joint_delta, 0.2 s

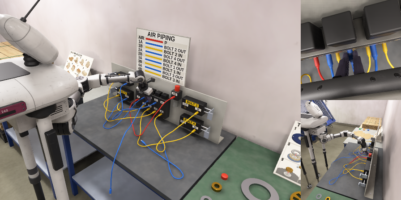R joints -47 96 86 87 -80 -75 -41, 902 34 998, 43 0 -90, -1 -100 0, 12. Torso joints 649. Base. Camera -150 -853 1705, 69 57 -46, 65 -76 4

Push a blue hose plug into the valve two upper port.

R499501499502498496499488 B500500500
